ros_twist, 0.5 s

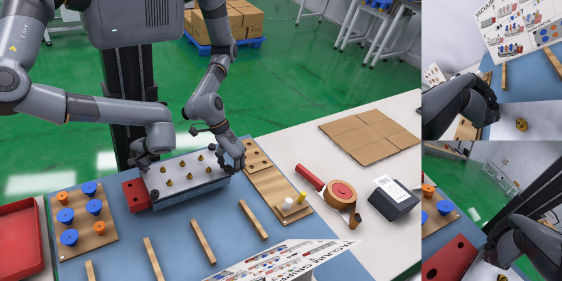R 308 -82 102, 1 0 -100, -99 -17 -1, 19, tips 17 28 123, 25 64 124, 6 64 124, -13 40 59. L 424 174 104, 0 -1 -100, -87 -50 0, 20, tips 17 -28 123, 25 -65 124, 6 -65 125, -13 -40 61. Base. Camera 937 -230 821, -62 39 -68, 46 88 9

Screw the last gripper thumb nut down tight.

right_twist: {linear: {x: -0.003, y: 0.000, z: -0.001}, angular: {x: 0.00, y: 0.00, z: -0.63}}
right_gripper: {position: 0.005}
right_thumb: {thumb_x: 0.000, thumb_y: 0.000, thumb_z: 0.000}
right_index: {index_x: 0.000, index_y: 0.000, index_z: 0.000}
right_middle: {middle_x: 0.000, middle_y: 0.000, middle_z: 0.000}
right_ring: {ring_x: 0.000, ring_y: 0.004, ring_z: -0.004}
left_twist: {linear: {x: 0.000, y: -0.001, z: 0.000}, angular: {x: 0.00, y: 0.00, z: -0.63}}
left_gripper: {position: 0.005}
left_thumb: {thumb_x: 0.000, thumb_y: 0.000, thumb_z: 0.000}
left_index: {index_x: 0.000, index_y: 0.000, index_z: 0.000}
left_middle: {middle_x: 0.000, middle_y: 0.000, middle_z: 0.000}
left_ring: {ring_x: 0.000, ring_y: -0.002, ring_z: -0.007}
cmd_vel: {linear: {x: 0.000, y: 0.000}, angular: {z: 0.000}}
